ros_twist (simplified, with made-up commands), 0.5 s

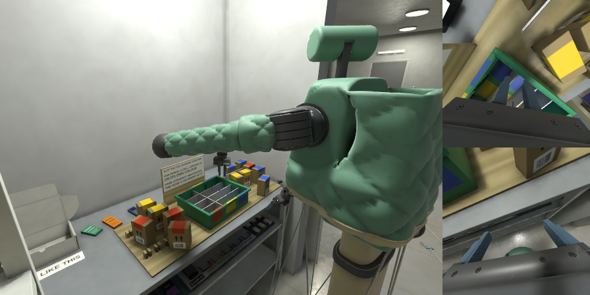R 382 -98 37, 57 0 -82, 0 -100 0, 110. L 730 44 153, -1 0 -100, -78 -63 0, 26. Base. Camera -340 812 769, 78 -55 -31, -58 -81 -1

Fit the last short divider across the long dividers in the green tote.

right_twist: {linear: {x: 0.000, y: -0.001, z: 0.000}, angular: {x: 0.00, y: 0.00, z: 0.00}}
right_gripper: {position: 0.110}
left_twist: {linear: {x: 0.096, y: -0.123, z: -0.004}, angular: {x: 0.00, y: 0.00, z: -0.70}}
left_gripper: {position: 0.027}
cmd_vel: {linear: {x: 0.000, y: 0.000}, angular: {z: 0.000}}
